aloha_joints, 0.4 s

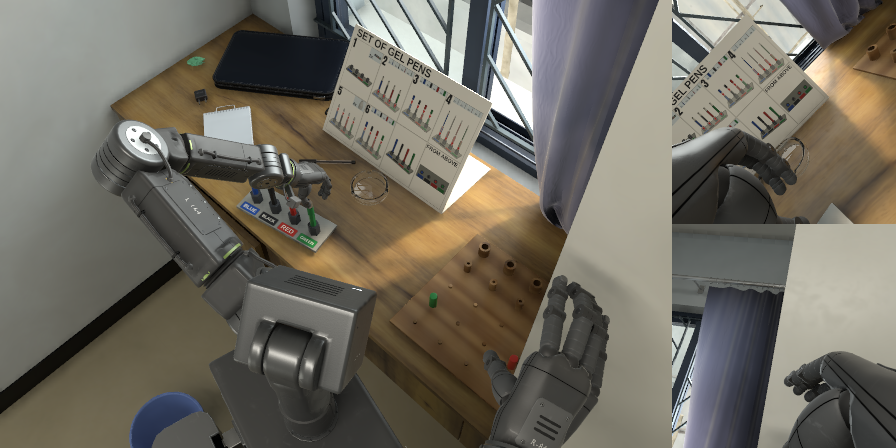R joints 54 143 14 123 -6 22 -153, 237 -121 1640, 53 74 -42, 65 -3 76, 81, tips 13 -10 103, 18 89 104, 3 90 105, -11 90 102, -24 88 86. L joints 33 125 -74 122 75 -11 32, 303 523 1060, -1 0 -100, -98 -18 1, 27, tips 12 -19 105, 20 -59 106, 5 -59 106, -8 -34 55, -18 -33 50. Torso joints 842. Base. Camera 5 -276 2165, 22 53 -82, 87 -49 -8
[0.567, 2.186, -1.292, 2.131, 1.306, -0.190, 0.556, 0.33, 0.012, -0.019, 0.105, 0.020, -0.059, 0.106, 0.005, -0.059, 0.106, -0.008, -0.034, 0.055, -0.018, -0.033, 0.050, 0.949, 2.498, 0.247, 2.148, -0.105, 0.376, -2.673, 1.00, 0.013, -0.010, 0.103, 0.018, 0.089, 0.104, 0.003, 0.090, 0.105, -0.011, 0.090, 0.102, -0.024, 0.088, 0.086, 0.842, 0.000, 0.000, 0.000]

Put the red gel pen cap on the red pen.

[0.779, 1.982, -1.298, 2.328, 0.902, -0.504, 0.852, 0.33, 0.012, -0.019, 0.105, 0.020, -0.059, 0.106, 0.005, -0.059, 0.106, -0.008, -0.034, 0.055, -0.018, -0.033, 0.049, 0.948, 2.498, 0.248, 2.146, -0.105, 0.377, -2.673, 1.00, 0.013, -0.010, 0.103, 0.018, 0.089, 0.104, 0.003, 0.090, 0.105, -0.011, 0.090, 0.102, -0.024, 0.088, 0.086, 0.841, 0.000, 0.000, 0.000]
